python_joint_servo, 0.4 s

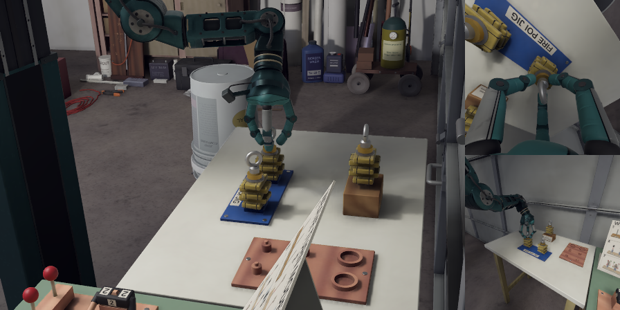R joints -28 26 65 -40 -94 -86, 495 144 101, 0 0 -100, -38 93 0, 27, tips 0 -22 152, 18 10 151, -21 12 153. Torso joints 823. Base. Camera 1071 -977 647, -47 78 -42, 87 49 -5
arm.servo_j([-0.492, 0.447, 1.133, -0.691, -1.646, -1.497])
arm.gripper.move(0.027)
arm.move_thumb(0.000, -0.022, 0.152)
arm.move_index(0.018, 0.010, 0.151)
arm.move_middle(-0.021, 0.012, 0.153)
torso.move(0.823)
base.move(0.000, 0.000, 0.000)

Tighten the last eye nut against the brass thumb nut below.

arm.servo_j([-0.478, 0.317, 1.339, -0.634, -1.355, -1.977])
arm.gripper.move(0.030)
arm.move_index(0.020, 0.012, 0.152)
arm.move_middle(-0.020, 0.012, 0.152)
